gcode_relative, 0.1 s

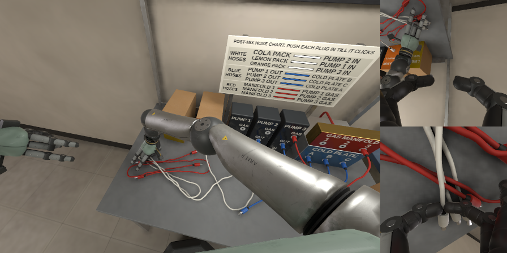R 583 149 13, -1 24 -97, -58 79 20, 0, tips 0 -11 129, 23 86 141, 0 8 130, -23 87 140. L 492 387 331, 54 -39 -74, 58 82 -1, 26, tips 0 23 129, 23 -102 129, 0 -21 130, -23 -103 129. Base. Camera 133 -6 737, 66 -9 -74, -13 -99 0

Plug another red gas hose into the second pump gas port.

T1 G91 G1 X-3.9 Y2.5 Z8.1 A0.4 B0.0 C0.5 S0.4
T1 M100 (index) 0.0 -0.9 1.0
T1 M100 (ring) 0.0 -2.1 1.0
T2 G91 G1 X0.0 Y0.0 Z0.0 A0.0 B0.0 C0.0 S25.9
